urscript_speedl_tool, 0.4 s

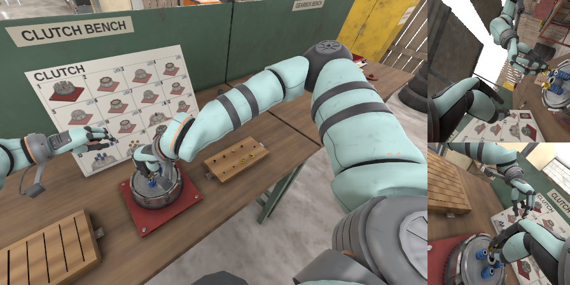R -147 402 278, -9 100 4, -91 -10 39, 1, tips 12 31 104, 21 45 106, 5 46 105. L -259 355 337, 42 70 58, -71 65 -27, 5, tips 13 -27 105, 13 -52 106, 6 -37 62. Base. Head -29 41. Camera 550, 3 71 70, 100 -5 0

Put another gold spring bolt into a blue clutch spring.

speedl(in_tool([0.004, 0.000, 0.015, 0.00, 0.00, 0.00]), a=5) # right
rq_move(255) # right
set_thumb([0.000, 0.000, 0.000]) # right
set_index([0.000, 0.000, 0.000]) # right
set_middle([0.000, 0.000, 0.000]) # right
speedl(in_tool([0.001, -0.001, 0.000, 0.00, 0.00, 0.00]), a=5) # left
rq_move(239) # left
set_thumb([0.000, 0.000, 0.000]) # left
set_index([0.000, 0.000, 0.000]) # left
set_middle([0.000, 0.000, 0.000]) # left
set_base([0.000, 0.000, 0.000])
set_head([0.00, 0.00])
